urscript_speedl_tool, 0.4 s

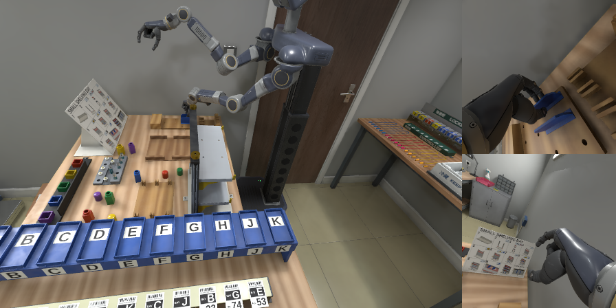R -394 292 1223, -39 91 -12, -92 -38 13, 36, tips 15 11 124, 23 82 126, 6 40 64, -10 40 66, -22 40 59. L -225 761 1385, -30 95 -5, 15 0 -99, 18, tips 15 -30 125, 23 -63 125, 6 -63 125, -10 -40 66, -21 -39 60. Base. Camera 1610, 6 61 79, 100 -10 0

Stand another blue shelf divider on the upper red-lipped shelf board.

speedl(in_tool([0.000, 0.000, 0.000, 0.00, 0.00, 0.00]), a=5) # right
rq_move(163) # right
set_thumb([0.000, 0.000, 0.000]) # right
set_index([0.000, 0.000, 0.000]) # right
set_middle([0.000, 0.000, 0.000]) # right
set_ring([0.000, 0.000, 0.000]) # right
set_little([0.000, 0.000, 0.000]) # right
speedl(in_tool([0.000, 0.000, 0.000, 0.00, 0.00, 0.00]), a=5) # left
rq_move(238) # left
set_thumb([0.000, -0.017, 0.000]) # left
set_index([0.000, 0.015, 0.001]) # left
set_middle([0.000, 0.012, 0.000]) # left
set_ring([0.000, 0.000, 0.000]) # left
set_little([0.000, 0.000, 0.000]) # left
set_base([0.000, 0.000, 0.000])
